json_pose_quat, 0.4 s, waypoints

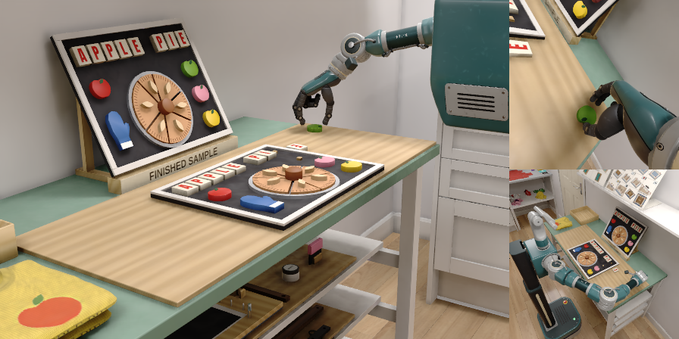R 615 -357 39, 3 1 -100, 85 52 3, 46, tips 15 18 124, 24 79 126, 6 78 125, -10 40 65, -21 40 59. Base. Camera -313 1205 480, 56 -77 -30, -81 -58 -2
{"arm": {"position": [0.615, -0.357, 0.039], "rotation": [0.009, 0.491, 0.871, 0.013], "gripper": 0.046, "thumb": [0.015, 0.018, 0.124], "index": [0.024, 0.079, 0.126], "middle": [0.006, 0.078, 0.125], "ring": [-0.010, 0.040, 0.065], "little": [-0.021, 0.040, 0.059]}, "base": [0.000, 0.000, 0.000]}

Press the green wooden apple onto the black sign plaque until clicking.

{"arm": {"position": [0.614, -0.358, 0.024], "rotation": [0.010, 0.491, 0.871, 0.014], "gripper": 0.050, "thumb": [0.015, 0.015, 0.124], "middle": [0.007, 0.079, 0.125], "ring": [-0.010, 0.040, 0.066], "little": [-0.021, 0.040, 0.060]}}
